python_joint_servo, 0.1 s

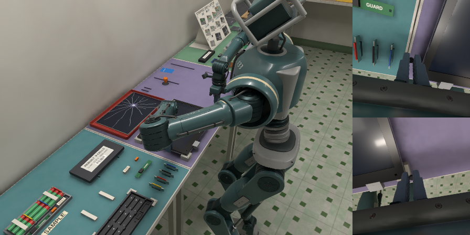R joints 79 63 -110 139 -117 75 -95, 267 -218 71, 0 -1 -100, -8 -100 1, 9. L joints 87 50 -113 123 74 -70 72, 351 187 69, 1 0 -100, -8 -100 0, 9. Torso joints 409. Base. Camera -59 1031 937, 33 -73 -60, -92 -40 -1
right.servo_j([1.384, 1.101, -1.926, 2.433, -2.040, 1.317, -1.652])
right.gripper.move(0.009)
left.servo_j([1.520, 0.870, -1.965, 2.142, 1.291, -1.230, 1.251])
left.gripper.move(0.009)
torso.move(0.409)
base.move(0.000, 0.000, 0.000)

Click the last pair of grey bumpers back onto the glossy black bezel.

right.servo_j([1.365, 0.980, -1.897, 2.415, -2.031, 1.345, -1.554])
right.gripper.move(0.000)
left.servo_j([1.484, 0.795, -1.956, 2.238, 1.232, -1.265, 1.431])
left.gripper.move(0.000)
